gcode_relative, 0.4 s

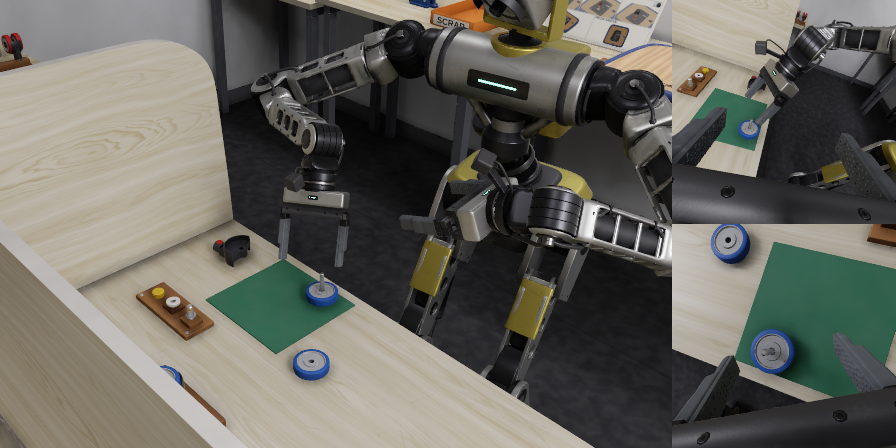R 428 -175 85, 43 21 -88, 36 -93 -4, 94. L 419 57 275, -17 -92 -35, -99 14 10, 110. Camera 1272 494 835, -68 -50 -53, -60 80 2

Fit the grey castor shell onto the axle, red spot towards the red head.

T1 G91 G1 X-0.9 Y-29.8 Z-0.8 A1.2 B3.6 C-15.9 S94.4
